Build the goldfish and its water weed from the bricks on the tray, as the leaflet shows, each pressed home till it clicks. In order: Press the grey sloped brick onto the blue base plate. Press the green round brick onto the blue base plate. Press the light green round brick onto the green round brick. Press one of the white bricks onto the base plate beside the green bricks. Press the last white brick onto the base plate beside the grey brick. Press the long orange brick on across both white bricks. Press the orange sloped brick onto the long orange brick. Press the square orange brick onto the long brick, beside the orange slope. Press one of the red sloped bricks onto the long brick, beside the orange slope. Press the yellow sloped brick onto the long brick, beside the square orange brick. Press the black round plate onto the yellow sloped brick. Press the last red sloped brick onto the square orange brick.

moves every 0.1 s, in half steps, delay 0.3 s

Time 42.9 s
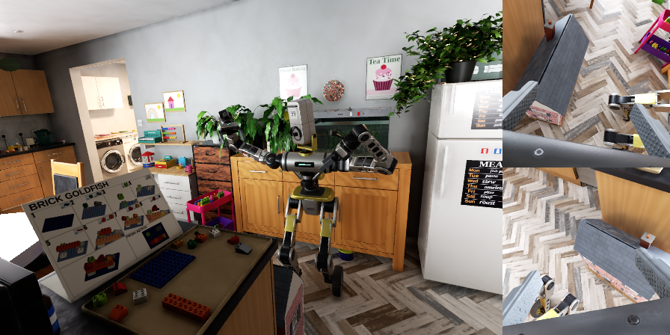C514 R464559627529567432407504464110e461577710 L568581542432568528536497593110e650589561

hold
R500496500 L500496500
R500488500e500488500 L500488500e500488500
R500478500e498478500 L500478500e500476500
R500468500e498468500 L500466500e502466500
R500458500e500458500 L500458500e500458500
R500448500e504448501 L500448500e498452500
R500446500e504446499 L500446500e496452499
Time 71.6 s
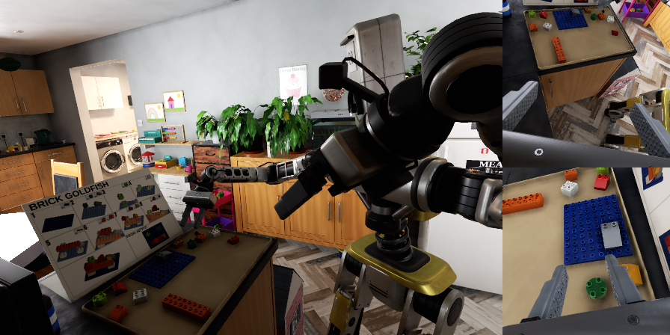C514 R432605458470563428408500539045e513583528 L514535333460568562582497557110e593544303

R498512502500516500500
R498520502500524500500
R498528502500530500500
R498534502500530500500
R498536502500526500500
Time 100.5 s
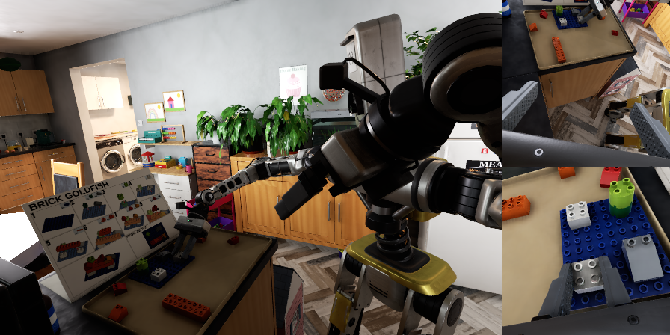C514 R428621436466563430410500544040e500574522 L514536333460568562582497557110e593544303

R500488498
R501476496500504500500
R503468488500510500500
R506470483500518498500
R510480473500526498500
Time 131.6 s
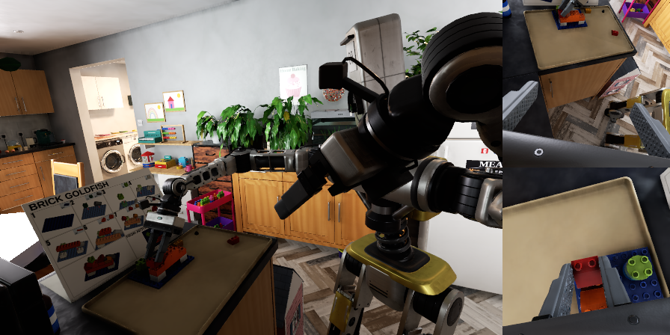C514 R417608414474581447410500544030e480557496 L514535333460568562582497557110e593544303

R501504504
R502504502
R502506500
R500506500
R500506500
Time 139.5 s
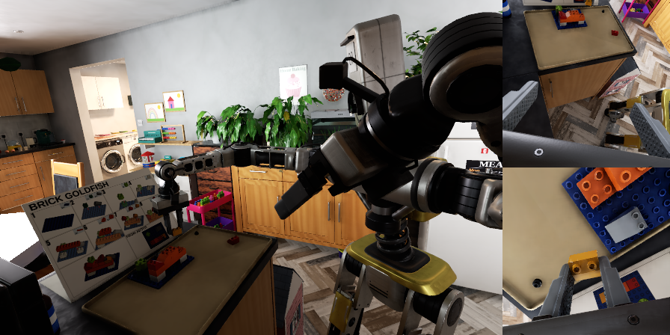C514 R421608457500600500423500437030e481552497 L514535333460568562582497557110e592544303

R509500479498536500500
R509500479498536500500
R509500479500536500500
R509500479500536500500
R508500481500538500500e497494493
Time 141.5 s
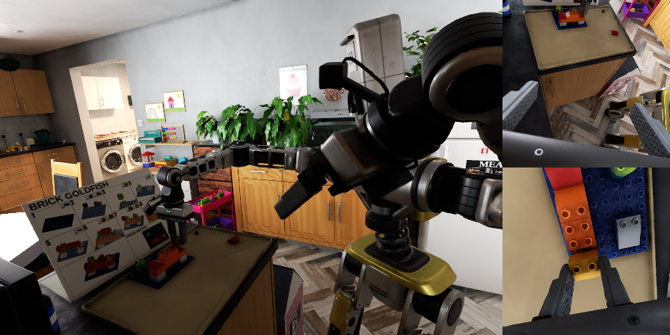C514 R429609439499600499410500543030e479550492 L514535333460568562582497557110e593544303

hold
R497502495500502500500
R493504492
R495504493
R497504495
R500504498
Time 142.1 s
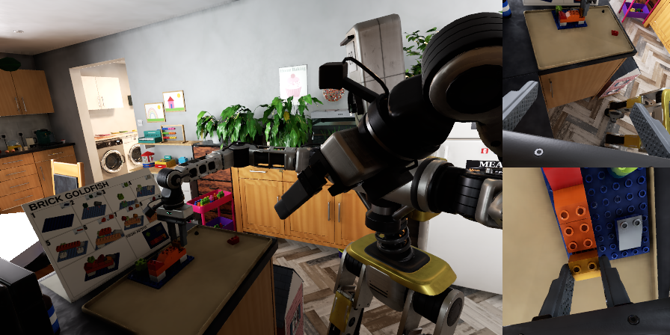C514 R429610439499600499410500544030e479551491 L514535333460568562582497557110e592544303

R500506500
R500506500
R500508500
R500512500
R500520500
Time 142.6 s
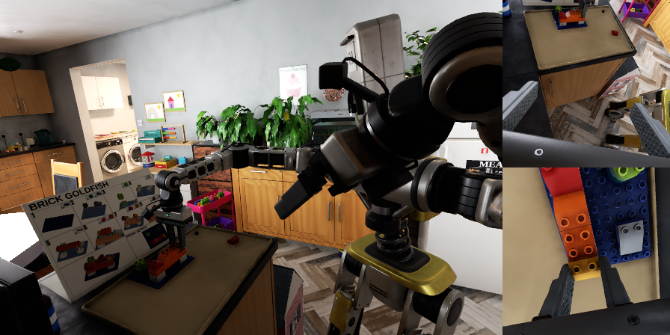C514 R428611438499600499410500544030e479551490 L514535333460568562582497557110e593544303

R500528500
R500534500
R500534500
hold
hold
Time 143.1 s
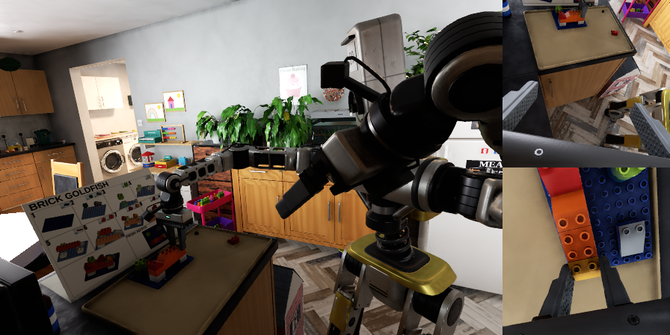C514 R428613438499600499410499544030e478552490 L515535333460567562582497557110e593544303

R500516500
R500502500500500498510
R500498500500500498509
hold
hold
R500496500
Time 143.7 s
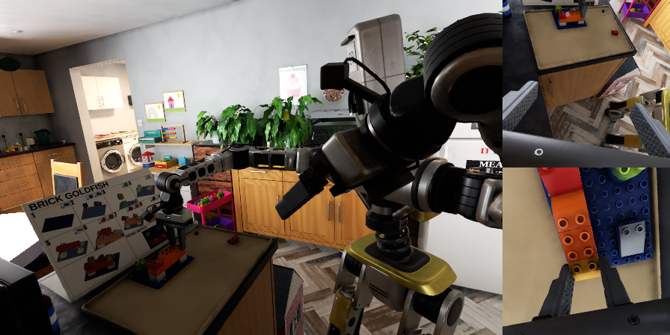C514 R428613438499600499410500544030e478552490 L515536333460568562582497557110e593544303

R500488500
R500478502
R502470509498504502500
R502470517493506505500
R502478529486508509500
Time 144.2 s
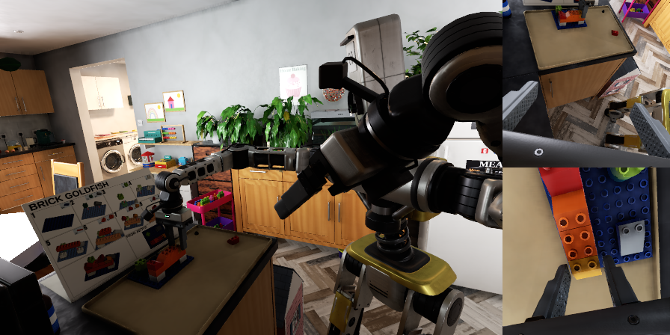C514 R428612438500600499410500544039e478552490 L514535333460568562582497557110e592544303

R502488539479512510500
R504494548477516513500
R503498552474518517500
R505500554474516517500
R504500556474516517490
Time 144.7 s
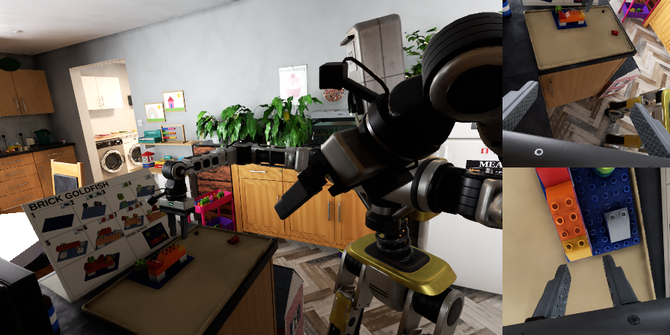C514 R428605444494599490413500550039e483551500 L514535333460567562582497557110e592544303

R504502556475518519500
R504502556475518521500
R505500554477516522500
R503500554477516522500
R503506554479518522500
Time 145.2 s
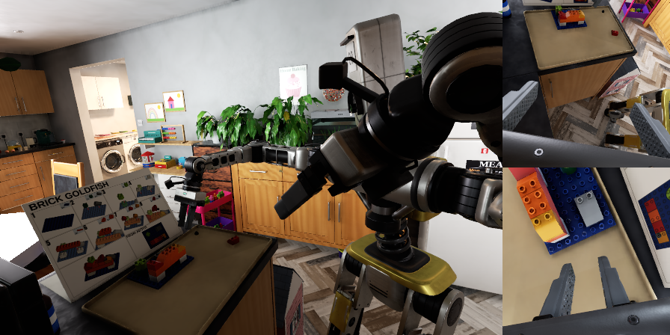C514 R429605458475592469423500563029e498555522 L514535333460567562582497557110e592544303

R505512554479518522500
R505520552481516522500e567514531
R504528548483514521500e558514523
R502532539486512517500e538510512
R500530527489508512500e523506507
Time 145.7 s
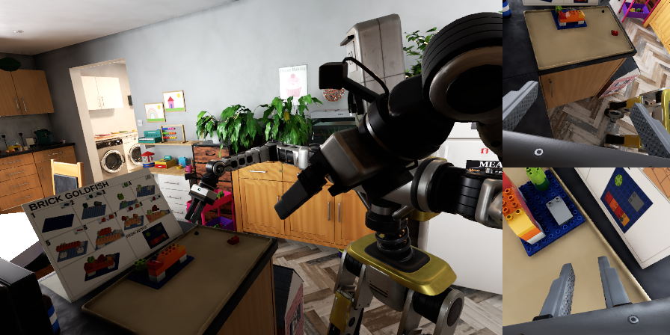C514 R430606473451576457434500575029e517558536 L514535333460567562582497557110e592544303

R500526516494504507500e513500505
R500518508e502500500
R500508502
hold
R500502500500502500500
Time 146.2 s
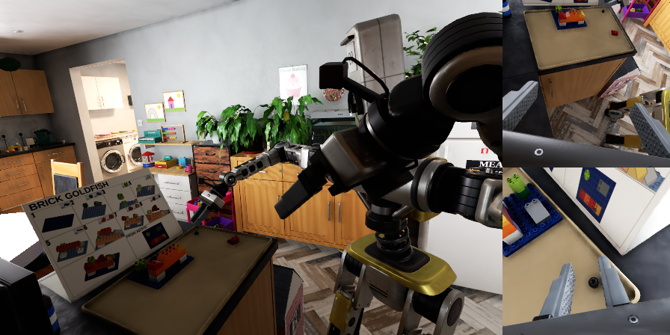C514 R431614482437563454441500581029e527560540 L514536333460568562582497557110e593544303

hold
R500500498500500500500
hold
hold
R500510500
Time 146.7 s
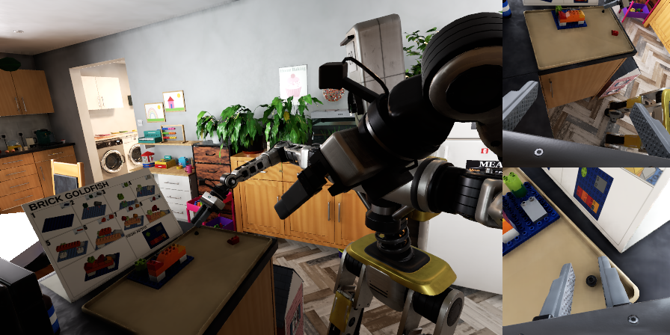C514 R431615483437563455442500581029e527560540 L514535333460568562582497557110e592544303

R498520498
R498530498
R498532500
R500528500
R500520500
hold
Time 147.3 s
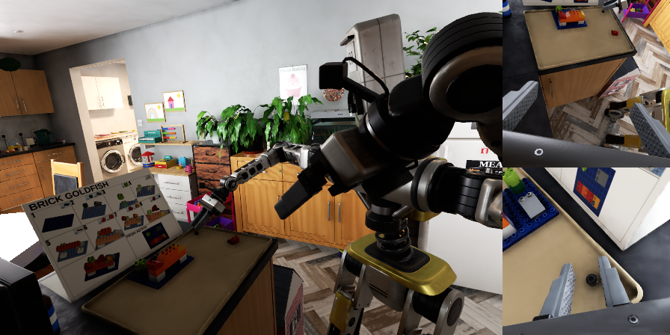C514 R430619482437563455442500581029e525560539 L514535333460568562582497557110e593544303

R500504500
R500500500
R500500500500500500471
hold
hold
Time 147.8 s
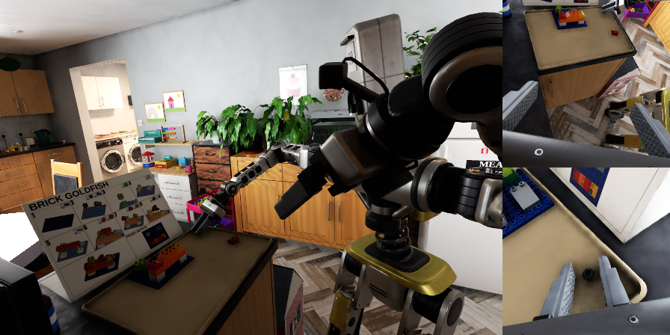C514 R430623482437563455442500581029e523560538 L514535333460568562582497557110e593544303

hold
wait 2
R499488494
R499476485500504500500
R499460469500508500500
R498446454500510500500
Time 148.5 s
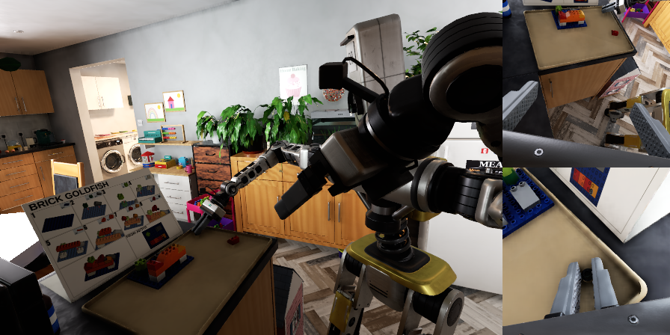C514 R430623482437563455442500581014e523560538 L514535333460568562582497557110e593544303

R497436440500514500500
R495434431500518500500
R493444429500520500500
R493460427498520500500
R493476427498520502500
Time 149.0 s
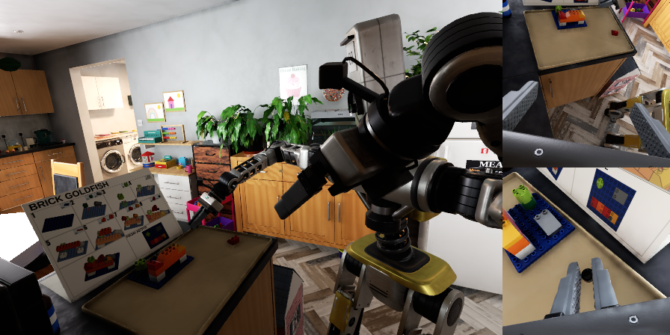C514 R430610471433563461449500586014e522559538 L514535333460568562582497557110e592544303

R493490427500520500500
R494498425500518500500
R493500427498518500500
R496500434498518500500e436480437 Le500498500
R496500442500516500500
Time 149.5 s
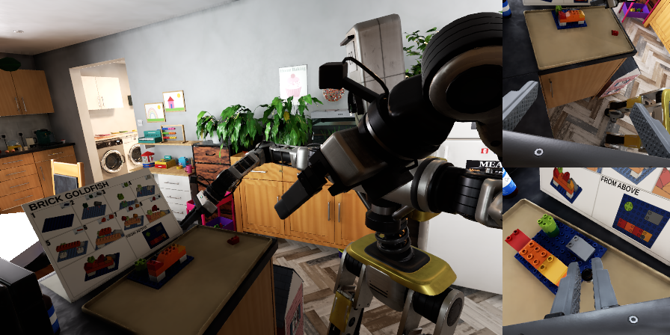C514 R428602451427563474466500594014e506557529 L514535333460568562582497557110e592544303

R495500456500512500500
R498506471500508498500
R501508486
R501510496
R500510500
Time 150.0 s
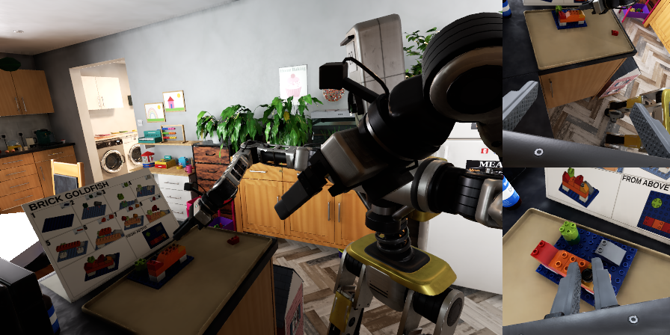C514 R427602436424563484479500598014e490553513 L514535333460568562582497557110e593543303

R500508500
R500506500
hold
hold
hold
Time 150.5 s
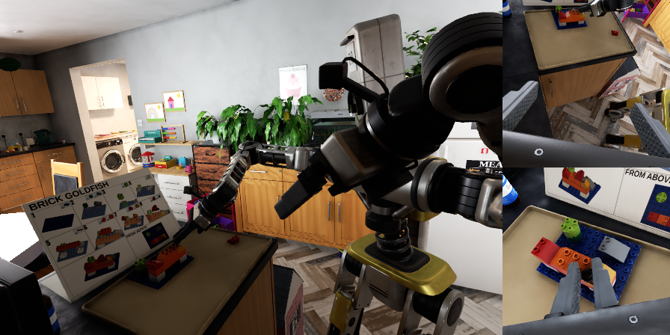C514 R427604434424563484480500598014e488554511 L514535333460568562582497557110e593543303

R498502502
R495506503
R498508502
R500506500
R500506498
R500506500
hold
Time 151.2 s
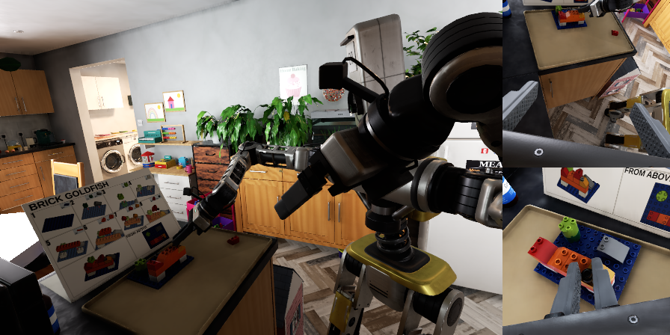C514 R427606435424563484480500598014e488554511 L514535333460568562582497557110e593543303

hold
R500508500
R500512500500500498500
R500514500
R500514500501500496500
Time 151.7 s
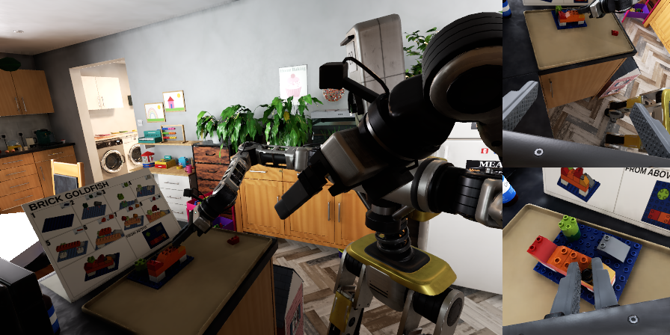C514 R427606435424563484480500598014e488554511 L514535333460568562582497557110e593543303

hold
hold
R500506502500500498500
R500500502500500500510
R500498502500500500508
R502494500
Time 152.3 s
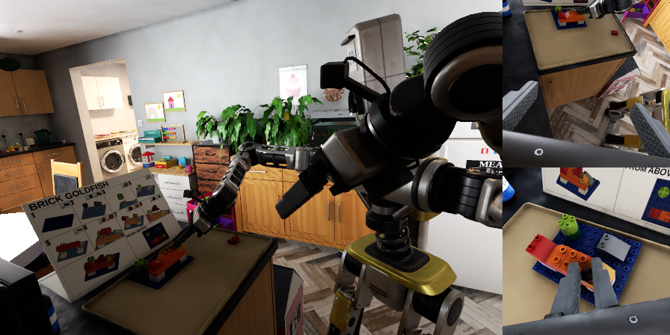C514 R427607435424563484480500598014e488555510 L515535333460567562582497557110e593543303

R505488503500504500500
R511482506500508498500
R521478515501514496500
R532478523499522494523
R540486531500530492500
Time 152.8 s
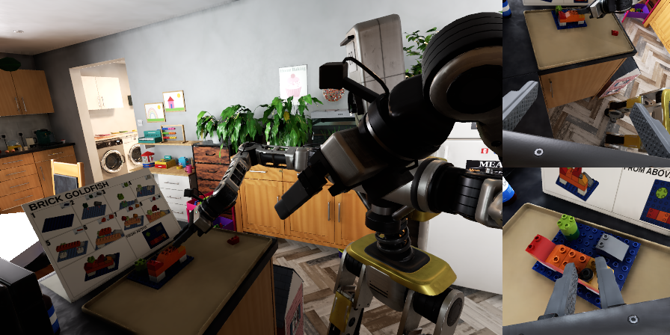C514 R427606435424563485481500598022e488555511 L514535333460568562582497557110e593543303

R548496535500534492500
R551500538500536490500e497492495
R553500538500538490500e495488493
R553500538500538490500
R553502538498538489500
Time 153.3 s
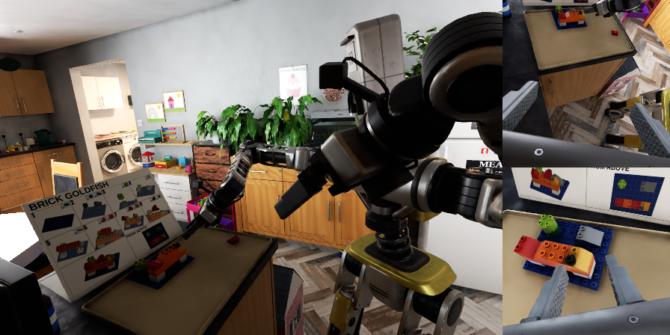C514 R436602442426567502503501600045e489554511 L514535333460568562582497557110e593543303

R553502540496538491500
R553506540496536491500
R551514540496536491500
R551526538496538491500
R550534535496536491500
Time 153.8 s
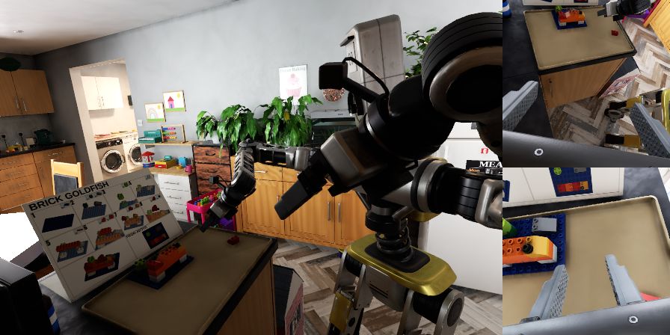C514 R451602453437574524537501593045e488552511 L514535333460568562582497557110e593544303

R546538533495532493500
R537538529495526495500
R528536521497520495500
R516528512
R505518503500504498500
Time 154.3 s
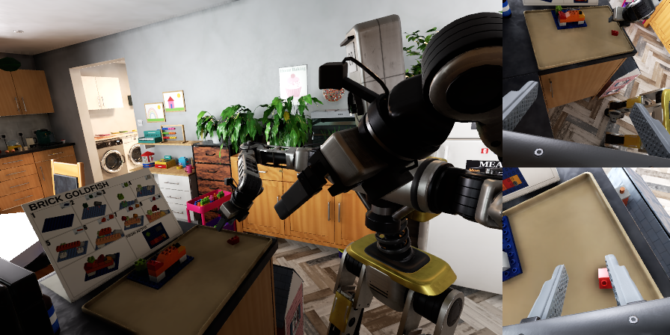C514 R464609462453579539565501576045e489555512 L514535333460568562582497557110e593544303

R502508500
R500504500
hold
hold
R500500500498496500500
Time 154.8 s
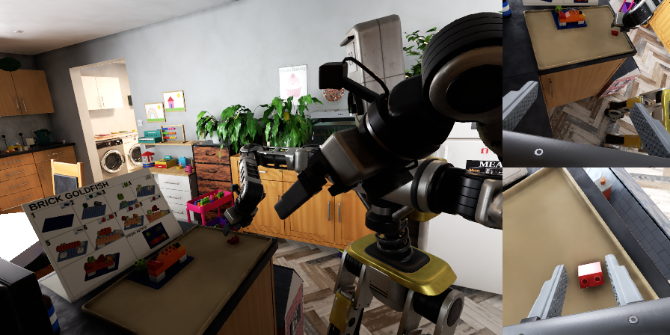C514 R468615466459581542572500569045e490557513 L514535333460568562582497557110e593544303

R500500500498492500500
R500498498497488497500
R500498498495482495500
R502500498495474493500
R502500498495468493500
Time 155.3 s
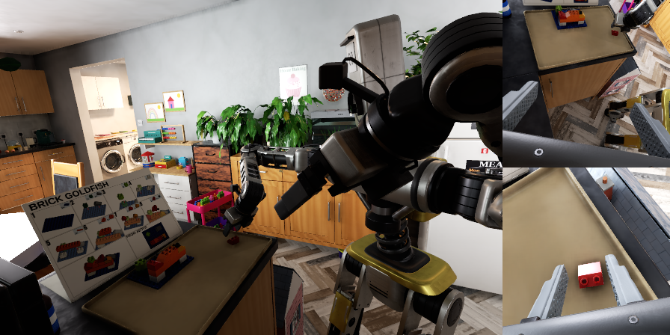C514 R468615466458581540570500572045e491557514 L514535333460568562582497557110e593544303

R502500498493466492500
R502500498494466490500
R500500498496468491500
R501500496496468491500
R502500498496466491500
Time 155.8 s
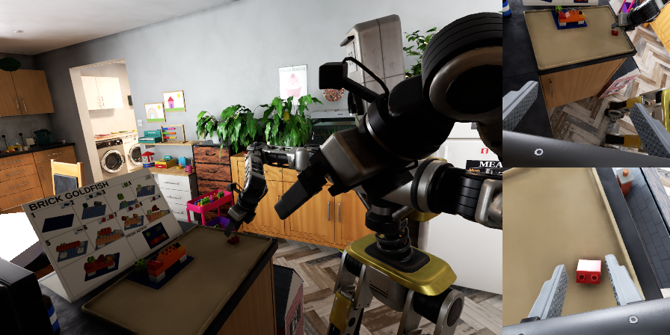C514 R468615465455586526551500586045e498557522 L514535333460567562582497557110e593544303

R502498498496466491500
R502498498498468491500
R500500498500468492500
R500500498500466492500
R502500498500466492500
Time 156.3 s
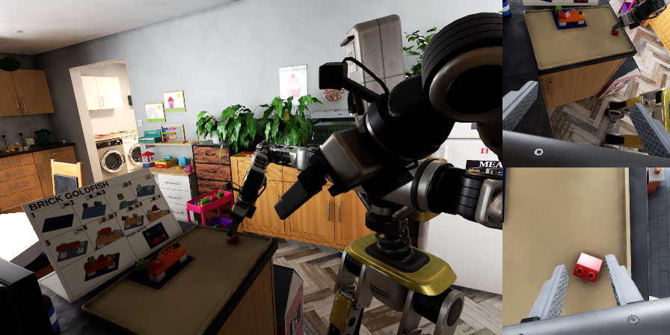C514 R469615465458590509522500598045e507558530 L514535333460568562582497557110e593544303

R503500497500468492500
R503500497500468492500
R502500498502466492500
R502500498501466494500
R502500498501466496500
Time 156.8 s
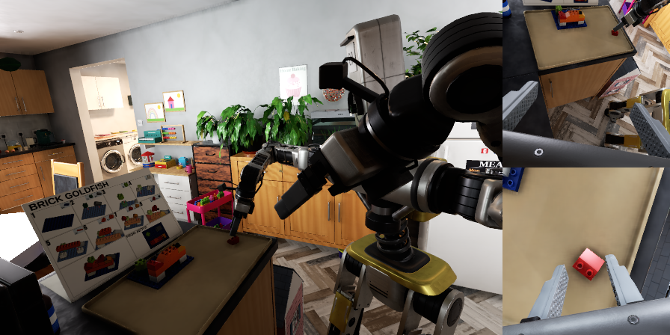C514 R469615464464593497491500600045e513558534 L514535333460568562582497557110e593544303

R500500498501468496500
R500500498503468497500e508508502
R502500498503466497500
R502500498502466498500
R502500498500468498500
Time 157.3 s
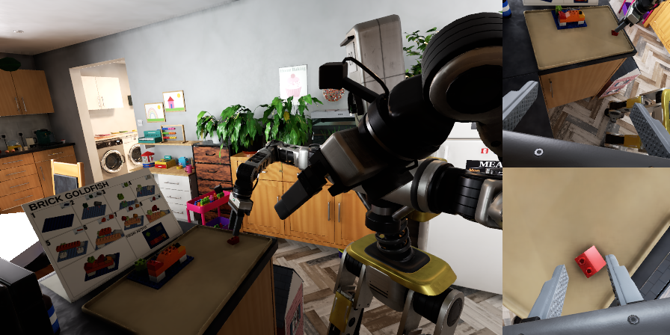C514 R470615463472595488461500592045e516558535 L514535333460568562582497557110e593544303

R502500498500468500500
R502500498500466500500
R503500497500466500500
R501500496498468502500
R500500498497468503500
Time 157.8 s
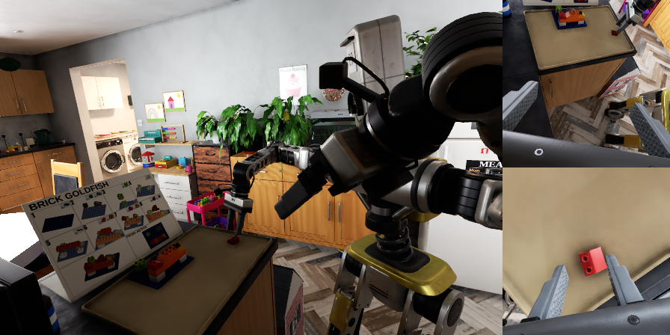C514 R470615463478596481435500576045e518559536 L514535333460568562582497557110e592544303

R502500498497466503500
R502500498497466503500
R502500498495468503500
R502500498493468503500e510508502
R502500498493466503500
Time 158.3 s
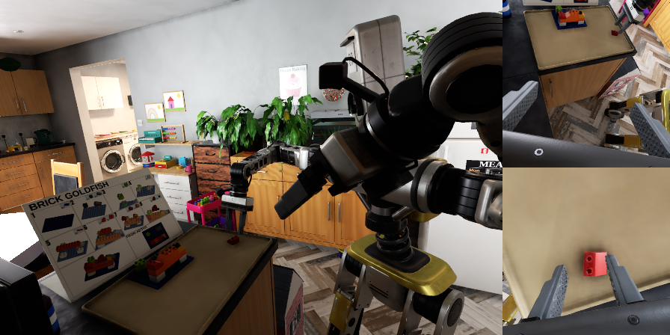C514 R471615462484595474415500552045e520559537 L514535333460568562582497557110e592544303

R500500498491466502500
R502500498492468500500
R502500498489468502500
R503500497489466502500
R503500497489466502500
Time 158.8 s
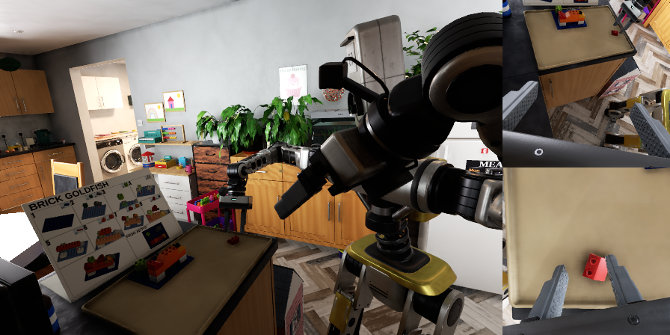C514 R471615462491593464403500523045e522560538 L514535333460568562582497557110e592544303

R500500498488466499500
R500500498486468499500
R502500498486468499500
R502500498486466497500
R503500497486466497500
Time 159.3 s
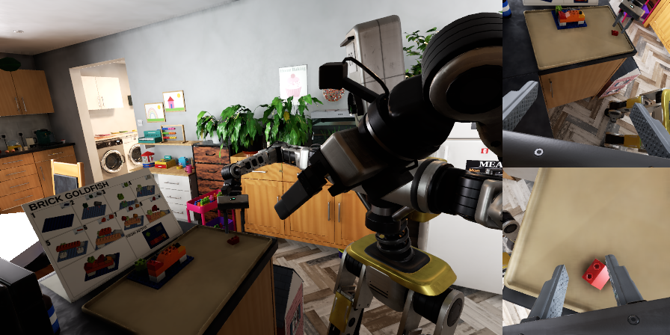C514 R472615461503589454400500493045e521560538 L514535333460568562582497557110e592544303

R501500496485466495500
R502500498485466495500
R502502498485468493500
R502502498485468493500
R502500498486468491500
